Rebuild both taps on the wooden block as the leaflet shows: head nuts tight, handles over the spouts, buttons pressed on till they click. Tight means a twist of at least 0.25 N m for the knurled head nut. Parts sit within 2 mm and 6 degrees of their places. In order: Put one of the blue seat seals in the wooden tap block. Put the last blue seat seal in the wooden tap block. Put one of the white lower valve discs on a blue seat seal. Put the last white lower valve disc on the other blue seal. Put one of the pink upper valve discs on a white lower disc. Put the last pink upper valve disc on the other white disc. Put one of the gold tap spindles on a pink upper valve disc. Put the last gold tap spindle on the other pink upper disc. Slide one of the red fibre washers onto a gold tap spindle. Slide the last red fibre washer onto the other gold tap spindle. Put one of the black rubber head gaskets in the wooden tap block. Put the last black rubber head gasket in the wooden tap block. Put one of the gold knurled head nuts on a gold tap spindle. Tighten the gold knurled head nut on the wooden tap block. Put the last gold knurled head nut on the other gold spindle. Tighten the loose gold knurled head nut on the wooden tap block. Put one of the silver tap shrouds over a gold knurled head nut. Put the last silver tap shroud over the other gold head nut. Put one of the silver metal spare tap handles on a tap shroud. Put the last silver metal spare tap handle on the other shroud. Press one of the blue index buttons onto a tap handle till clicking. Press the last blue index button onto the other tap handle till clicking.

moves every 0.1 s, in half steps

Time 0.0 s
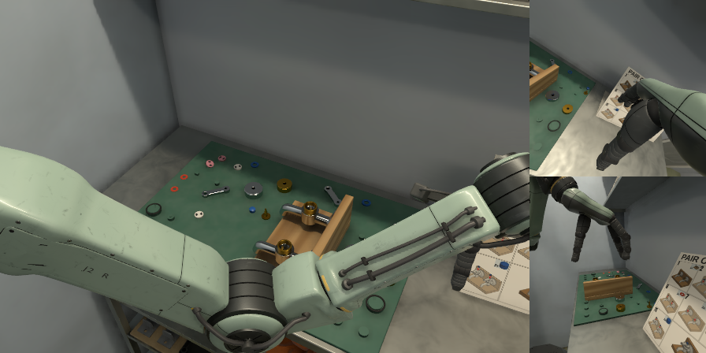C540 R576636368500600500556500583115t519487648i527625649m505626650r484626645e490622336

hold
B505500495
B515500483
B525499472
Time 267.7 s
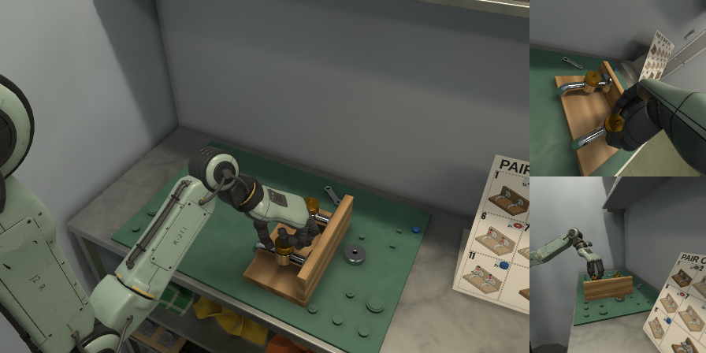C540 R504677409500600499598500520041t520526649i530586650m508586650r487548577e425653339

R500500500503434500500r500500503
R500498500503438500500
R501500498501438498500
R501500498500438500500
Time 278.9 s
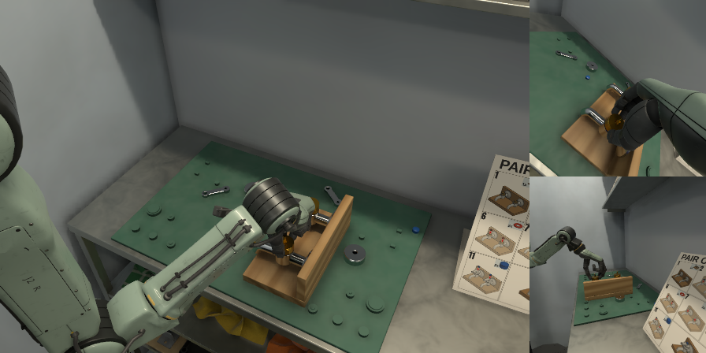C540 R504677409500600500541500591032t519530648i530581650m508581649r487549572e428653341

R499500502501568498500t503515497m500493498r500501497
R500500500501564498500t503514497i499495499m500494498r500501497
R500498500500562497500t503513497
R499498502498562499500t502512497r500502498
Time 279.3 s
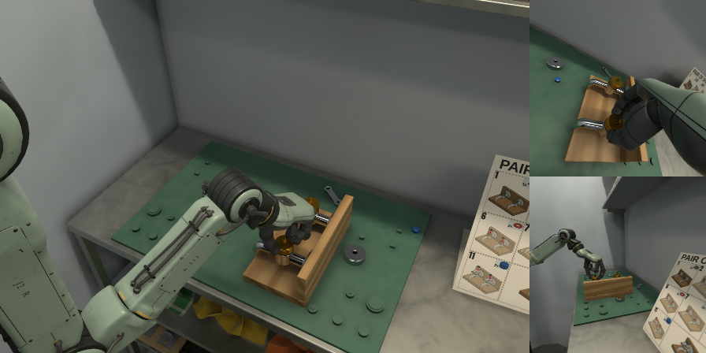C540 R504677409500600500579500561032t520530648i530581650m508581649r487550568e421653336

R499500502500562500500
R500500500500562500500t502511498i500495499m500495499
R500500500498564499500
R500500500498566499500
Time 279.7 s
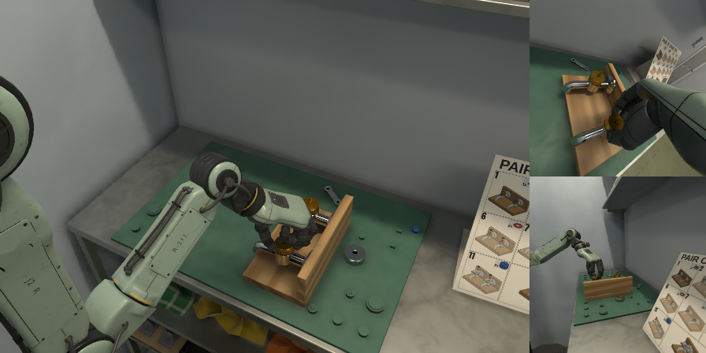C540 R504677409501600500599499517032t520530648i531581650m508582650r487552567e423653337

R499500502500570500500
R502500501500572500500t501507499i499496499m500496499
R502500501497558500500t500502500i500499500m500499500
R500498500497540500500t500500499i500501500m500501500
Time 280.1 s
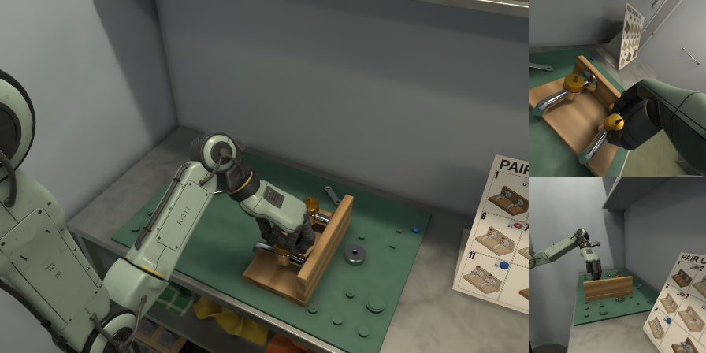C540 R504677409501600500596499473033t519529649i531581650m508582650r487552567e429653346

R500500500499520502500t501500500
Rt501500500i500501500m500501500
Rt501499500i500501500m500501500
Rt500498500i500503500m500503500
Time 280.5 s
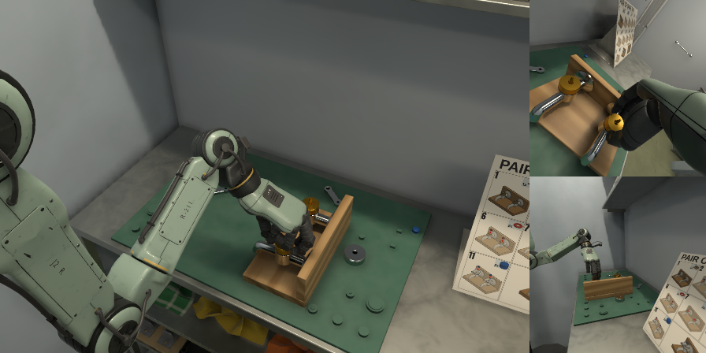C540 R504677409501600500594499465037t520528649i531583650m508584650r487552567e431652348

R500500500500498500500t500498500i500503500
R500500500500486500500r500499501
R500500500500468500500r500498506
R498500499500448500500i499500500
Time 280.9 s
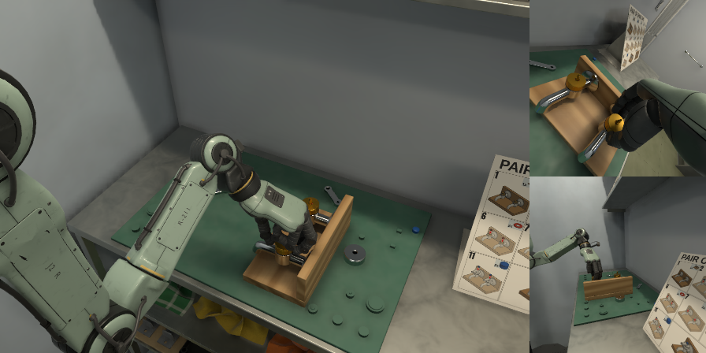C540 R504677409500600499598499482041t520526649i531586650m508586650r487550571e429653345

R498500499500432500500r500499507
R500500500502430501500r500499506
R500498500503434500500r500499505
R500498500501436498500r500499503
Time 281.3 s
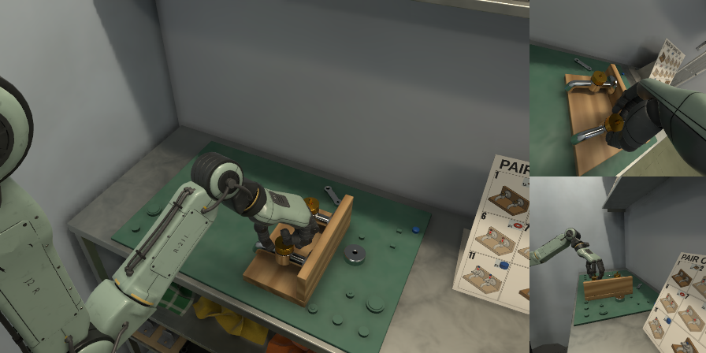C540 R504677409500600499594500533041t520526649i530586650m508586650r487549578e423653337

R500500500501438498500
R500500500503438500500r500500501
R501500498503438500500
R501500498500440500500
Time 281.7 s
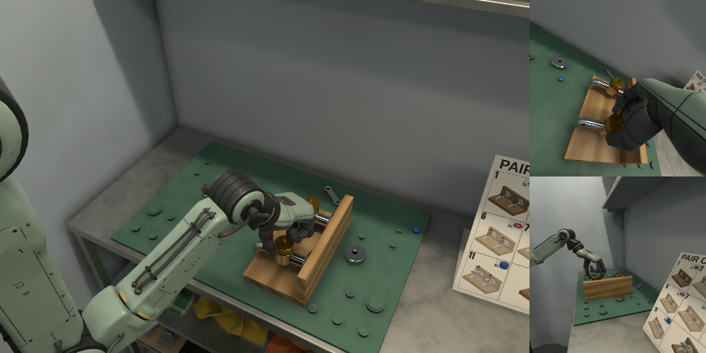C540 R504677409501600500568499573041t520526649i530586650m508586650r487548579e421653336

R500500500500438500500
R502500501502436501500
R500500500502432501500
R501500498499426502500
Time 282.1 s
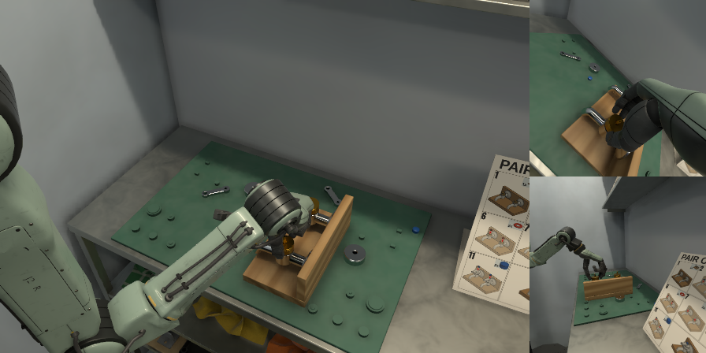C540 R504677409501600501523499597041t520526649i530586650m508586650r487548579e428653341

R501500498499418502500
R502500501499414502500t500502500i500498500m501498500
R502500501499432502500t500505500i500495500m501494500
R501498498500458503500i500495500
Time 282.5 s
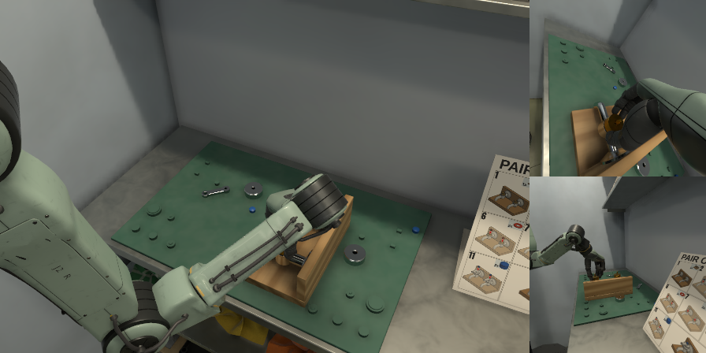C540 R504678409501600501468499595036t520527649i530583650m509582650r487548579e444651348

R500498500499480502500t499500500i500495500m500495500
R499500502499496502500t500505499i500498500m499497499
R498500499499514502500t501517496i499494498m499492496r500500497
R498500499499532502500t502527493i499490497m499489495r500500496
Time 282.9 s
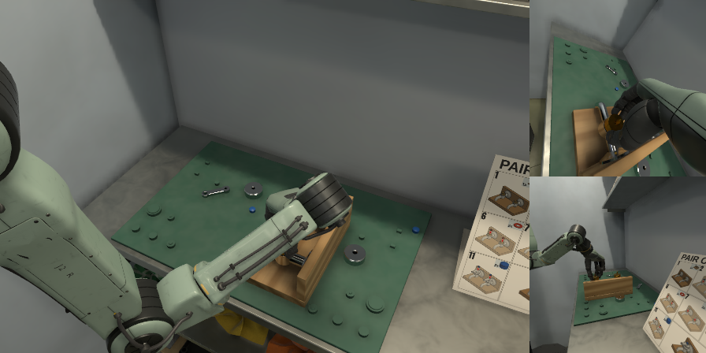C540 R504678409500600501471499596033t520529649i530580650m508581650r487549578e445650348

R500500500500558500500t502526493
R500498500498580499500t503526493i499489497m500488496r500500497
R499498502500584497500r500500497
R499498502501580498500t502524493r500500497
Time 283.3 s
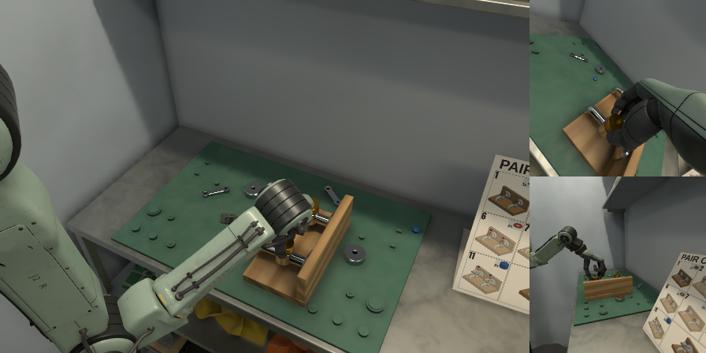C540 R504678409500600500527500596031t519530648i531579649m508581650r487549573e432653343

R500498500501574498500t502523494i498491498r500501497
R500498500500568497500t503522494m500489496r500501497
R500498500500564497500t503521495r500501497
R500498500500562500500t502520495i499492498r500501497
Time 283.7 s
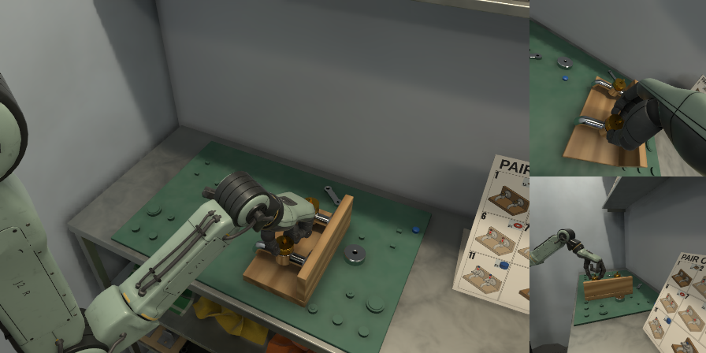C540 R504678409500600500567500574031t520530649i531580650m508581650r487550570e422653337

R500498500500560500500m500490497
R500500500498560499500t502519496r500501498
R500498500498562499500t502518496r500501499
R500498500500564500500i498493498
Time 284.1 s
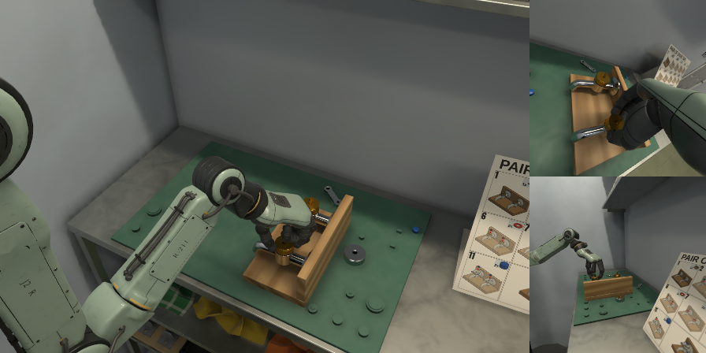C540 R504677409501600500596499529031t519530649i531580650m509581650r487551567e422653336

R500500500500566500500t503516496m499490497
R501500498500570500500t504511498i498496499m499493498
R500498497499572502500t505512497m499492497
R500498497499558502500t507514497i498495499m499491497
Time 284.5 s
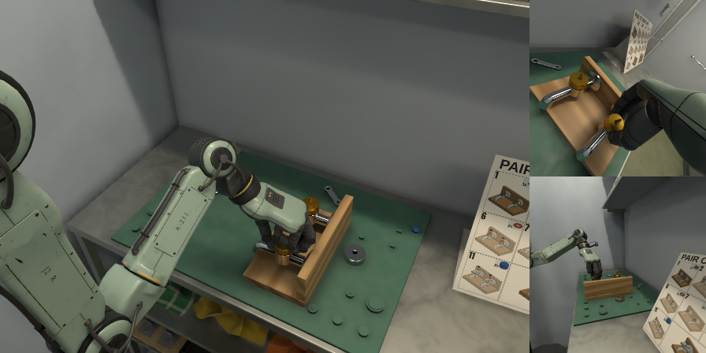C540 R504678409501600500598499478032t515530648i531581650m508581650r487551567e428653343

R499498502499540502500t508515497i499492498
R500498503499522502500t510516496i499491497
hold
Rt511516497i498491498
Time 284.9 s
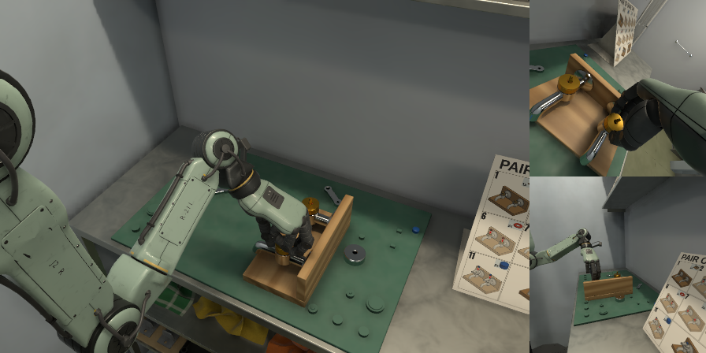C540 R504678408500600499594499465031t515530648i531581650m508579650r487551567e431652348

R500498503500500500500t512517496
Rt509514497i498492498m500494498
Rt503505499i499497499m500498499
Rt500499500i500500499m500501500
Ri500501500
R500498503t501499500i500501500
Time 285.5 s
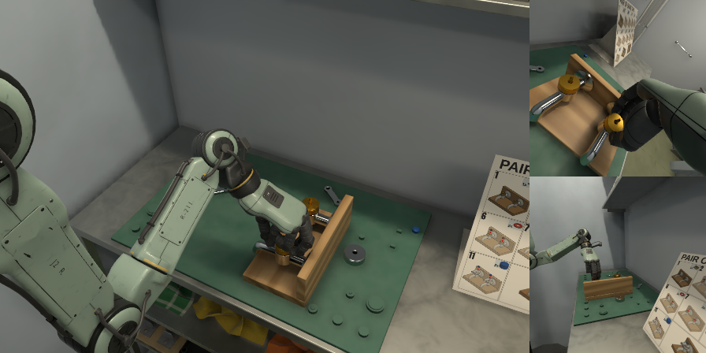C540 R504677408501600499594499465034t514529648i532583650m508581650r487551567e431652348

Ri500501500m500501500
Rt501497500i500503500m500503500
hold
Rt500498500i500501500
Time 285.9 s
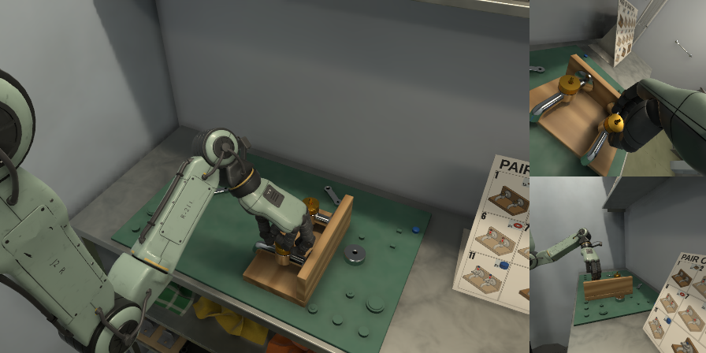C540 R504677409500600499594499465039t515526648i532585650m508584650r487551567e431652348

Rt501500500m500502500r500499504
Rt503500500i499500500r500499506
Rr500499506
Rt503500501r500499507
